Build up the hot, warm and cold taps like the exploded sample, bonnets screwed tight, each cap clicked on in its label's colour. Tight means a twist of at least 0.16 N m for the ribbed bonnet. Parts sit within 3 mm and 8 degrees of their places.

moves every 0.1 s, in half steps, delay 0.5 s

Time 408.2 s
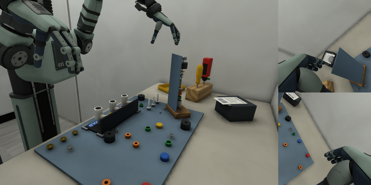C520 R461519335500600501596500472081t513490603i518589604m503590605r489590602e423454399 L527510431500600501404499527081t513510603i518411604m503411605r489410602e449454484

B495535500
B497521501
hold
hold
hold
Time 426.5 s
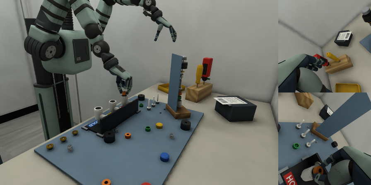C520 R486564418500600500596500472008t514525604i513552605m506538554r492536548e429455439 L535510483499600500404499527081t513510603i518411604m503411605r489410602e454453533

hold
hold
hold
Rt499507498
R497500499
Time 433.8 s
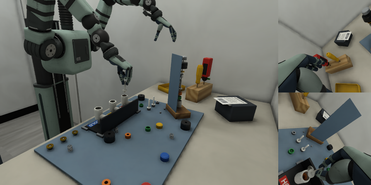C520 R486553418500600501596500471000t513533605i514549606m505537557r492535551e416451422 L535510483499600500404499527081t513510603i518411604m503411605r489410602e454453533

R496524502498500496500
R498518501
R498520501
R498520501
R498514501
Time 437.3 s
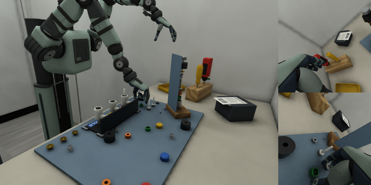C520 R505581433500600500598500479022t513515605i513564606m505537562r492534555e447470431 L535510484500600500404500527081t513510603i518411604m503411605r489410602e453453533

Rt500505499i500494499m500500499r500500499
Rt501506498i501493498m500500497r500500497
hold
Rt500506499m500500497
Rm500500497r500500498
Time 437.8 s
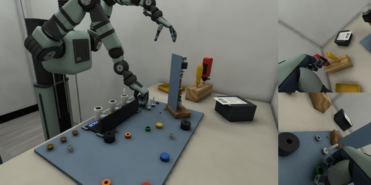C520 R505585434500600500598500479009t513524604i513554605m505537562r492534555e450473431 L535510483499600500404499527081t513510603i518411604m503411605r489410602e454453533

R498496501t500507499r500500498
R498476501m500500497r500500498
R496452497
R497426488m500500498r500501498
R493408477500502500500
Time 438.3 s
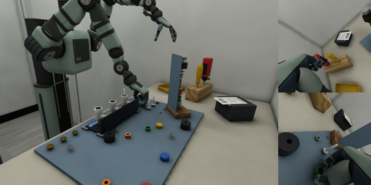C520 R505585434500600500598500479008t513524604i513552605m505537559r492534552e450473431 L535510483499600500404499527081t513510603i518411604m503411605r489410602e453453533

R486412451502504499500
R476426431502506499500
R461448417500506500500
R446470413500504500500
R427488420500504500500
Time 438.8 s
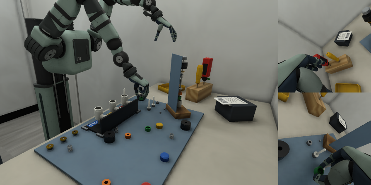C520 R505570431500600500598500479007t513525604i513553605m505537555r492534549e440463430 L535510484499600500404499527081t513510603i518411604m503411605r489410602e453453533

R417498433500506500500
R416504453
R424508470500502500500
R447510485
R471510494
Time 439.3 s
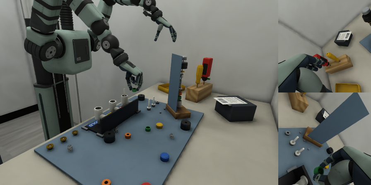C520 R493558409501600500597499474007t513525604i513553605m505537555r492535549e422455416 L535510483499600500404499527081t513510603i518411604m503411605r489410602e454453533

R487506500499502503500
hold
hold
hold
R498508501
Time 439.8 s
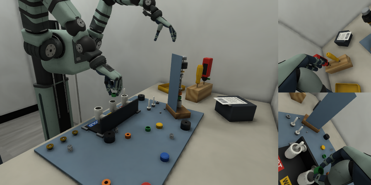C520 R477559401501600500596499472007t513525604i513553605m505537555r492535549e411454408 L535510483500600500404500527081t513510603i518411604m503411605r489410602e454453533

R498518501
R498520501
R499516503
R497512504
R497506504
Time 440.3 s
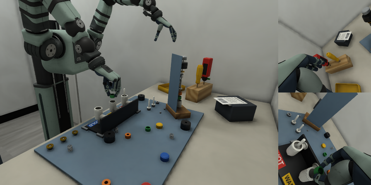C520 R476560401500600500596500471007t513525604i513553605m505537555r492535549e410454408 L535510483500600500404499527081t513510603i518411604m503411605r489410602e454453533

R498502501
hold
hold
hold
Rt501503499i500497499
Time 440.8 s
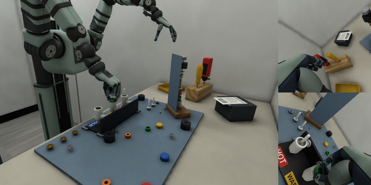C520 R476565401500600500596500471007t513525604i513553605m505537555r492535549e414456406 L535510483499600500404499527081t513510603i518411604m503411605r489410602e454453533

R499500503t500501500i500500501
Rt500499500i500501500
hold
Rt500499500i500502500
R498500501t500499500i500502500
Rt500495500i500506500
R498496501t500492500i500510500m500499503r500499503
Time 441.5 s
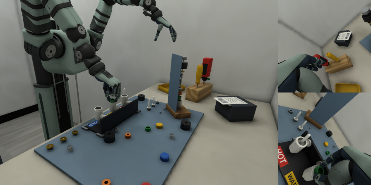C520 R476565401500600500596500471008t513524604i513553605m505537555r492535549e415456406 L535510483500600500404499527081t513510603i518411604m503411605r489410602e454453533

R499478498i500509500m500500505r500499505
R504460489t500496500i500504500m500500505
R520458462499498498500m500501505r500500504
R536466432499494498500
R547486416500494500500m500500502
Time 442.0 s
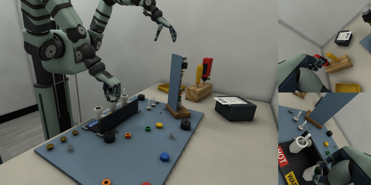C520 R476565401500600500596500471014t513520604i513558605m505537555r492535549e415456406 L535510483499600500404499527081t513510603i518411604m503411605r489410602e454453533

R548506411500494500500
R545528417500494500500
R536548427500494500500
R526572448499494498500
R517584470499496498500
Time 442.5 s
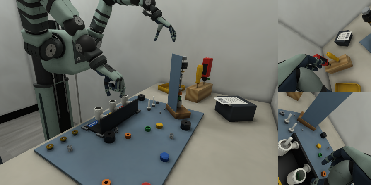C520 R480557393501600500596499473023t512515604i513564605m505537562r492534555e409455404 L535510484500600500404500527081t513510603i518411604m503411605r489410602e454453533

R507572488499498498500
R501552497
R499526503
hold
hold
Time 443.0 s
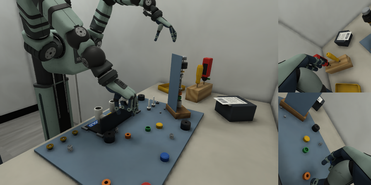C520 R492568372500600500598500479023t512515604i513564605m505536562r492534555e420469391 L535510483500600500404500527081t513510603i518411604m503411605r489410602e454453533

hold
hold
hold
hold
R499496503
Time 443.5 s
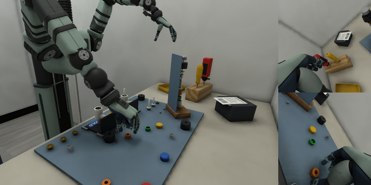C520 R493581370500600500598500480023t512515604i513564605m505536562r492534555e425477386 L535510483500600500404499527081t513510603i518411604m503411605r489410602e453453533

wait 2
R499498503
hold
R499504503t500504500i499497500
R498512501t500507500i499494500
R497516499t500510500i500491500
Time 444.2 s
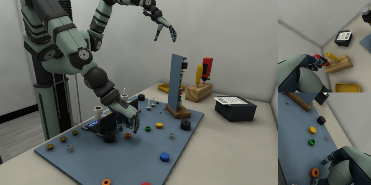C520 R493580370500600500598500479023t512515604i513564605m505536562r492534555e425477387 L535510483500600500404499527081t513510603i518411604m503411605r489410602e454453533

R498516501t500502500i500496500
R499510503t501505499i501495499m500500499r500500499
R499504503t500499500i500499500m500500501r500500501
Rt500503500i500496500m500500501
Rt500503500r500500501
Rt500501500i500499500
Rt500505499i500496499m500500498r500500498
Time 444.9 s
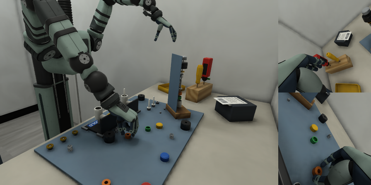C520 R493584370500600500598500479011t513523605i513557605m505536562r492534555e427479386 L535510483500600500404499527081t513510603i518411604m503411605r489410602e454453533

Rt501506498i501494498m500500497
Rt501507498i501493498r500500497
R499486503m500500497
R497464504t500506499r500500498
R493440512m500500497r500500498
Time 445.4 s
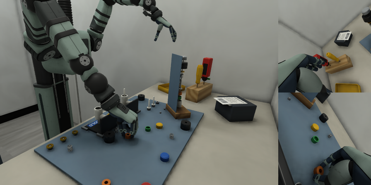C520 R493585370500600500598500479009t513524604i513554605m505536563r492534556e427479385 L535510483500600500404499527081t513510603i518411604m503411605r489410602e454453533

R483420526500504500500r500500498
R473416546500506500500
R464428568500506500500m500500498r500500498e454438544
R456446580501506502500e458446546
R452458587501506502500e466450554
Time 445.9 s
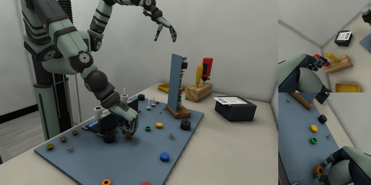C520 R493581370500600500598500480007t513525604i513553605m505536559r492534552e426477386 L535510483499600500404499527081t513510603i518411604m503411605r489410602e454453533

R454470586498506501500m500501499r500501499e475458554
R459484577498506501500
R469498557
R482508533
R492510515
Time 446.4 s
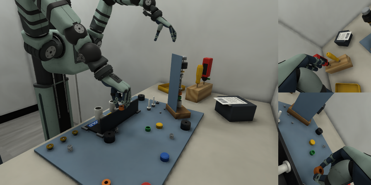C520 R485562383501600500597499475007t512525604i513553605m505536556r492534550e414461397 L535510483499600500404499527081t513510603i518411604m503411605r489410602e454453533

hold
hold
hold
R499508503
R499518503
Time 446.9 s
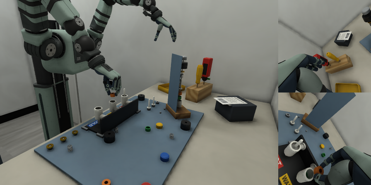C520 R476559401501600499596499471008t512525604i513553605m505537554r492535549e410454408 L535510483499600500404499527081t513510603i518411604m503411605r489410602e454453533

R498520501
R498516501
R498512501
R497506504
R499502503t502507499r500501499
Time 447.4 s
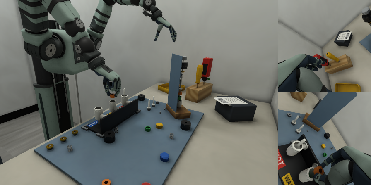C520 R476560401500600500596500472008t512525604i513553605m505537554r492535549e411454407 L535510483500600500404500527081t513510603i518411604m503411605r489410602e454453533

hold
hold
hold
R498500501t500505498i500496499
Rt500502500i500499500
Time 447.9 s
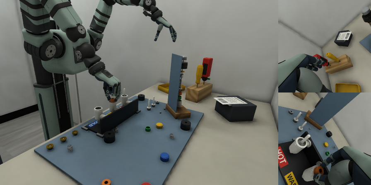C520 R476565401500600500596500472008t512525604i513553605m505537554r492535549e414456405 L535510483500600500404499527081t513510603i518411604m503411605r489410602e454453533

Rt500499500i500501500
hold
Rt500499500
Rt500499500i500501500
Rt500497500i500503500
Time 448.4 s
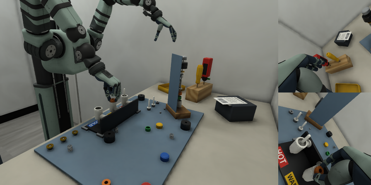C520 R476565401500600500596500472008t513525605i513554605m505537554r492536548e415456405 L535510483500600500404499527081t513510603i518411604m503411605r489410602e454453533

R499496503t500492500i500506500m500500502r500499502
R500478504t500494500m500499505r500499504
R506458508i500503500m500499506r500499505
R529448524r500499505
R553448541500498500500m500500503
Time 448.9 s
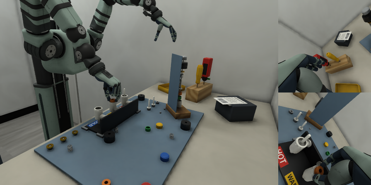C520 R476565401500600500596500472010t513523605i513556605m505537554r492536548e415456405 L535510483499600500404499527081t513510603i518411604m503411605r489410602e454453533

R573464556500496500500r500500502
R583486563500496500500
R585502564500496500500r500500501
R585508562500494500500
R583516563t500501499
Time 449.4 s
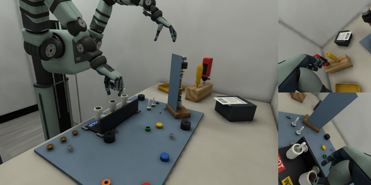C520 R479558403501600500596499472019t513517605i513561605m505536560r492534553e412453410 L535510483500600500404500527081t513510603i518411604m503411605r489410602e454453533

R579524560499496498500
R573538556499494498500
R562552548
R539554530500498500500
R517546512
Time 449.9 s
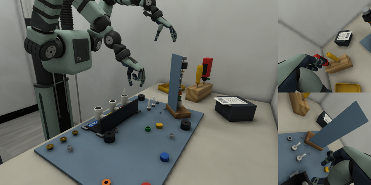C520 R501555420500600500597500476019t513517605i513561605m505536562r492534555e427455424 L535510483499600500404499527081t513510603i518411604m503411605r489410602e454453533

R504526503
hold
hold
hold
hold
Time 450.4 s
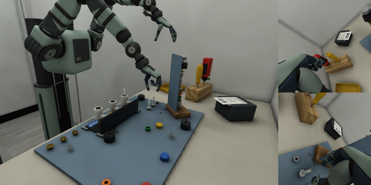C520 R519566434499600500598501479018t513518604i513561605m505536562r492534555e444466433 L535510484499600500404499527081t513510603i518411604m503411605r489410602e454453533

hold
R497500499
R496500497
hold
hold
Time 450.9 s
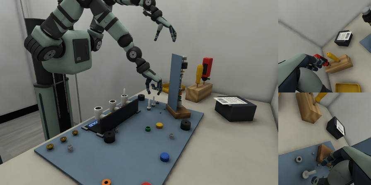C520 R520570434500600500598500480018t513518604i513561605m505536562r492534555e447469433 L535510484500600500404500527081t513510603i518411604m503411605r489410602e453453533

R498498501
hold
R498506501t500502500i500497500
R499520503t500504500i500496500
R501528502i500496500
R501526502i500496500
R498518501t500503500i500496500
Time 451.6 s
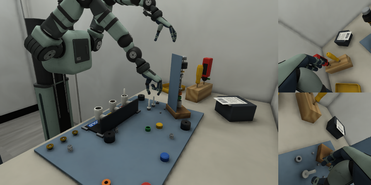C520 R520570434500600500598500480018t513518604i513561605m505536562r492534555e447469433 L535510483499600500404499527081t513510603i518411604m503411605r489410602e454453533

Ri500496500
Ri500496500
Rt500503500i500496500
Ri500496500
Rt500503500i501495500
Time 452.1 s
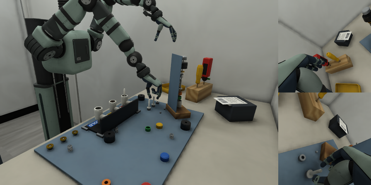C520 R520576434500600500598500480011t513522604i513555605m506536562r492534555e450473433 L535510483499600500404499527081t513510603i518411604m503411605r489410602e454453533

Rt500503500i501495500
Ri501495500
Rt499503501i500495500
R498496501t499503501i500495500
R498494501t499500500i500498499
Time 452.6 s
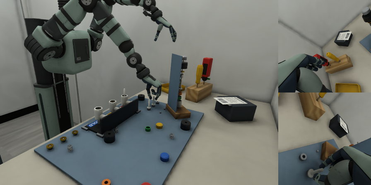C520 R520576434500600500598500480005t513526604i513550605m506536562r492534555e450473433 L535510483500600500404499527081t513510603i518411604m503411605r489410602e454453533

R498494501t501504498i501494498m500500499r500500499
R497494499t501505498i501495498m500500498r500500497
Rt501507498i501494498m500500497
Rm500500497
Rr500500498
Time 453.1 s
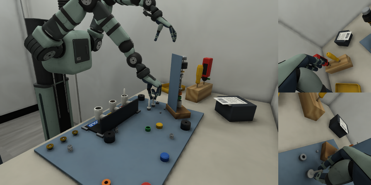C520 R520576434500600500598500480000t512528605i514545606m506536562r492534555e450473433 L535510483499600500404499527081t513510603i518411604m503411605r489410602e454453533

Rt501505499m500500498
R498488501
R496470502r500501499
R491444495
R481422489500502500500
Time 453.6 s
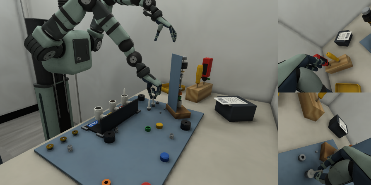C520 R520575434500600500598500480000t513528604i514544605m506536558r492534552e449472433 L535510483499600500404499527081t513510603i518411604m503411605r489410602e454453533

R466418479
R448428465500504500500
R433446452500504500500
R422464444500504500500
R419480441502504499500
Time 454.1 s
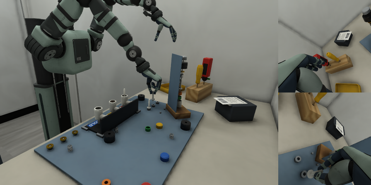C520 R519564433500600500598500479000t513528605i514544605m506536557r492535550e443465432 L535510484499600500404499527081t513510603i518411604m503411605r489410602e454453533

R417490442502504499500
R416496440501504502500
R416500440499506503500
R423502446
R435506456500502500500
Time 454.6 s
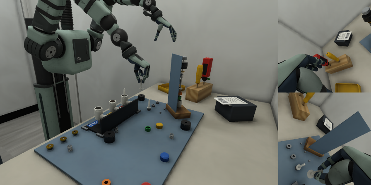C520 R503552421501600500597499476000t513528605i514544605m506536557r492535550e428455426 L535510483499600500404499527081t513510603i518411604m503411605r489410602e454453533

R452508468
R471508481
R485506492
R495502498t501506498i501495499
hold
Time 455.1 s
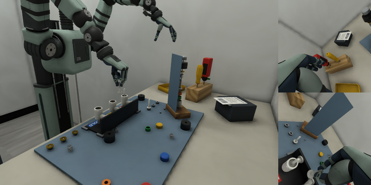C520 R480552404500600500596500472000t513528605i514544605m506536557r492535550e407451413 L535510483499600500404499527081t513510603i518411604m503411605r489410602e454453533

hold
hold
hold
R501510502497500495500
R504520500498500490500
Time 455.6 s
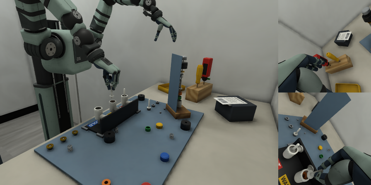C520 R476553401500600500596500472000t513529604i514545606m506536557r492535550e404451410 L535510483499600500404499527081t513510603i518411604m503411605r489410602e454453533

R503522501
R498518501
R496520502
R498520501
R499514503
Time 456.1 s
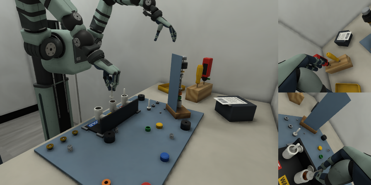C520 R476555401503600499596497472000t513529604i514544606m506536557r492535550e405452409 L535510483500600500404500527081t513510603i518411604m503411605r489410602e454453533

R499506503
hold
R498500501
hold
hold
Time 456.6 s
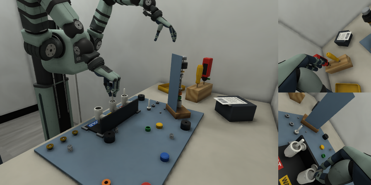C520 R477560400504600499596496472000t513529604i514544606m506536557r492535550e410454406 L535510483500600500404499527081t513510603i518411604m503411605r489410602e454453533

Rt501504499i500496499
R499500503t500501500i500499500
Rt500499500i500501500
hold
Ri500501500
R498496501t500500499i500503501
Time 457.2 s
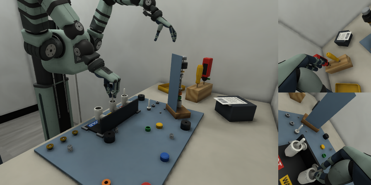C520 R477561400504600499596496472000t513529604i514544606m506536557r492535550e411455405 L535510483500600500404499527081t513510603i518411604m503411605r489410602e454453533

R498478501t500498500i499506501
R502458499t500493500i499512500m500500502r500500501
R517444490t500490500i498515499m500500503r500499503
R539442479500498500500t500489500i499515499m500500504r500499504
R562474466501496502500t500490500i499511499m500500502
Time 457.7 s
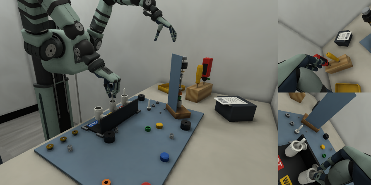C520 R477561401504600499596496472001t513526604i514543606m506536557r492535550e411455405 L535510483500600500404499527081t513510603i518411604m503411605r489410602e454453533

R577510457501496502500t500495500m500500502r500500502
R580538453501494502500i500502500
R576548455499494503500t500501500
R567556459499496503500t500502500
R560564467500496500500t500503500
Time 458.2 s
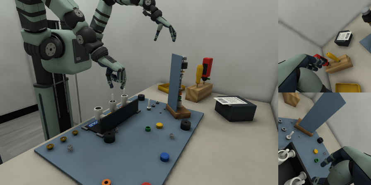C520 R483550397504600499596496473020t513516604i513560606m506536560r492534554e406452409 L535510484500600500404500527081t513510603i518411604m503411605r489410602e454453533

R548574475500496500500t500502500
R535580481500496500500
R519568489500496500500
R507548497
R501522502
